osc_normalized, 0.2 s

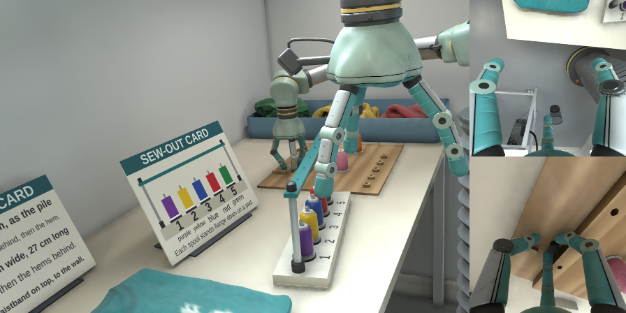R 461 -575 26, 0 0 -100, -85 53 0, 29, tips 0 -23 147, 19 11 147, -19 11 147. L 554 318 322, 0 0 -100, 0 -100 0, 142, tips 0 82 147, 71 -41 147, -71 -41 147. Camera 753 822 506, -9 -95 -29, -99 12 -11

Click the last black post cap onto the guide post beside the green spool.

[-0.004, 0.003, 0.000, 0.000, 0.000, 0.000, 0.60, 0.000, 0.000, 0.000, 0.000, 0.000, 0.000, 0.000, 0.000, 0.000, 0.000, 0.000, 0.000, 0.000, 0.000, 0.000, -1.00, 0.000, 0.000, 0.000, 0.000, 0.000, 0.000, 0.000, 0.000, 0.000]
